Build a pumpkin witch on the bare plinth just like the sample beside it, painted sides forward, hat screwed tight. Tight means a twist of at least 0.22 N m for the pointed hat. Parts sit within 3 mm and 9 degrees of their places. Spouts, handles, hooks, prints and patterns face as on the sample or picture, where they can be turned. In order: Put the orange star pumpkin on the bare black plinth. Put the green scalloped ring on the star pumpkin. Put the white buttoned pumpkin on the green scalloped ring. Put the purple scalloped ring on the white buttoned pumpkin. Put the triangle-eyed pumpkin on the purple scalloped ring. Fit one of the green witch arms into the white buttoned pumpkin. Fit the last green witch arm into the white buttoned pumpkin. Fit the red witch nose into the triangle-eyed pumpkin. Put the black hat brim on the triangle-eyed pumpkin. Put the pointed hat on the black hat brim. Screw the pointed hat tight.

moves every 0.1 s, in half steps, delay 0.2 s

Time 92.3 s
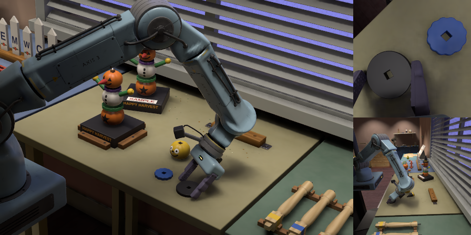C528 R512705552440577476462500593061e492603551

R500500500500500500490
R500500500500500500490
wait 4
R495480505500504500500
R487456513500512500500
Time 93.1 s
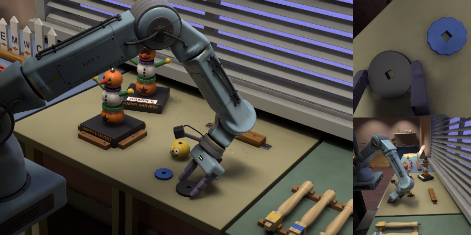C528 R512705552440577476462500593060e492603551

R469434536500528500500
R452422559500546500500
R440418573500554500500
R438422574500554502500
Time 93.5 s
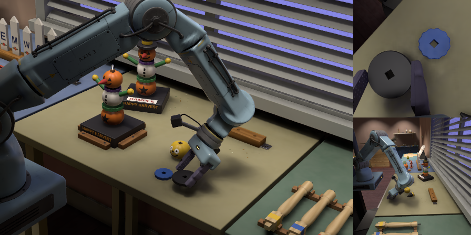C528 R509697555438577482473500596060e488596550

R437424578500554502500
R437426578500556502500
R437426580502556500500
R439430578502556500500
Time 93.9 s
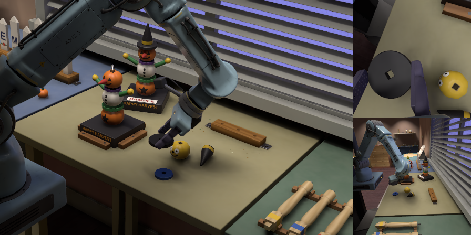C528 R494678574437577511517501598060e471576551

R439430580500556500500
R437432580500554500500
R437434580502554500500
R439436578502554500500
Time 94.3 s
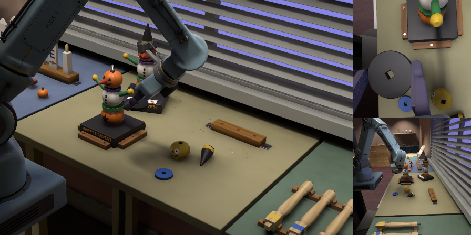C528 R482664589445577533552500585060e458566551

R448448566500546500500
R462462549500536500500
R480480526502520502500
R492494508
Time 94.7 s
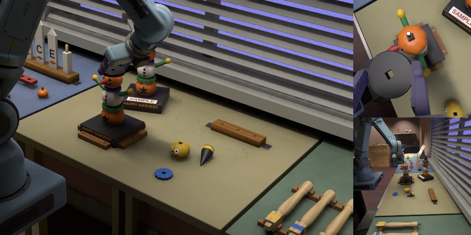C528 R470651605462577551580500560060e438556549

R502500502500500500500
hold
R500500500
hold
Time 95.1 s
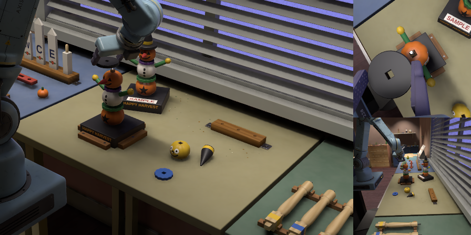C528 R467649609466577554585500553060e434554548

R500502508
R502504519
R507506530500502500500
R510506537500504500500
R509508533
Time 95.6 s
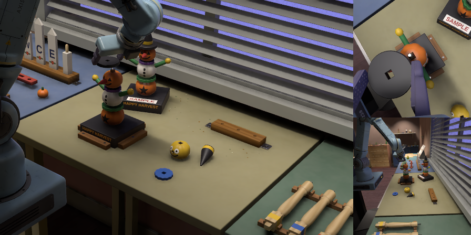C528 R467649610466577554585500553060e434555549

R507510524
R506512512
R503516505
R500520500
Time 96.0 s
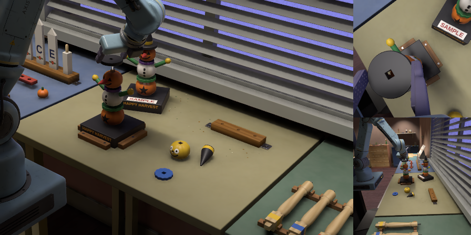C528 R469651617467577555586500551060e437557553

R500520500
R500520500
R500516500
R500512500
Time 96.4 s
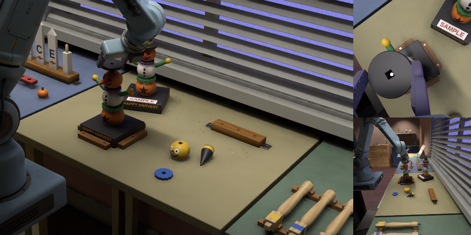C528 R470655618467577555586500551060e439558555

R500510500
hold
hold
hold
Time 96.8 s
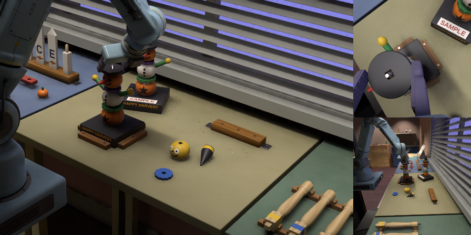C528 R470658618467577555586500551060e441559557

R498502500
R498502500500502500512
hold
R500500500500500500500
hold
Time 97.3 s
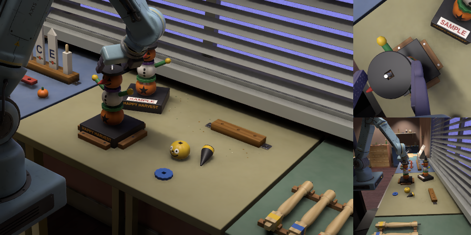C528 R470658618468577555586500551068e441559557

hold
hold
R505494495
R513484489
R525468473498494500500
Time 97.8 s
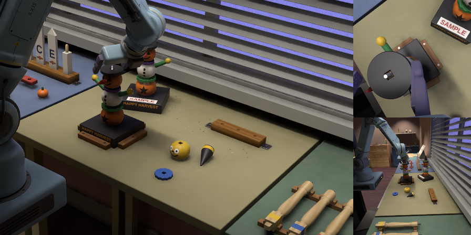C528 R470658617467577555586500551072e441559556

R534460458495484497500
R544482452488464489500
R548514451482444481500
R551536454479434477500
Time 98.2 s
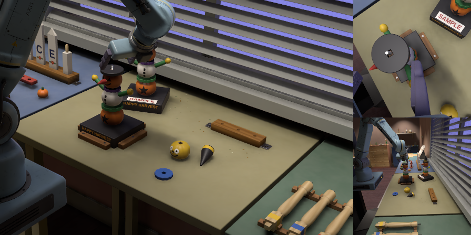C528 R476651611465579550581500558072e440558553

R551542454481432475478
R553544457484430472500
R554546461488430471500
R554546463493430470500
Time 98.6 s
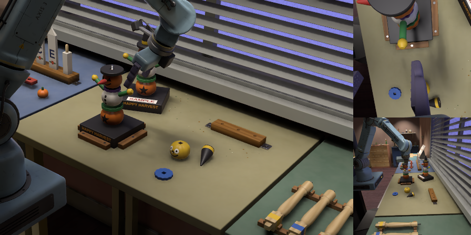C528 R487658600462590520545500589066e448562557

R555548463495432468500
R555550465499432467500
R552550469505430468500e521508490
R551550473509430469500e525508481
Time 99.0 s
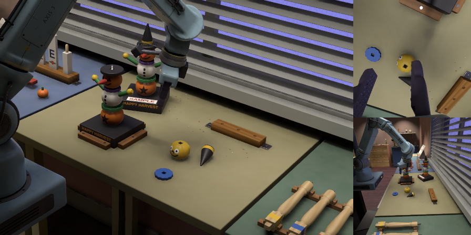C528 R498668592479598499495500600050e454567560

R553552473513430470500
R550552477517430471500
R547552476520432474500
R542550479522434476500
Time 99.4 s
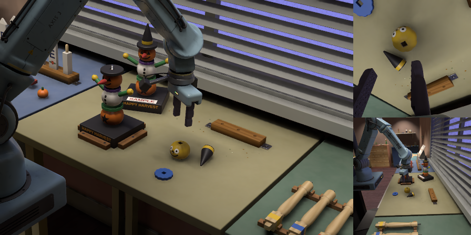C528 R510679586501600502446499584050e459569557

R539550482523438481500
R532544485522446484500
R525534489519458490500
R513518497512476494500
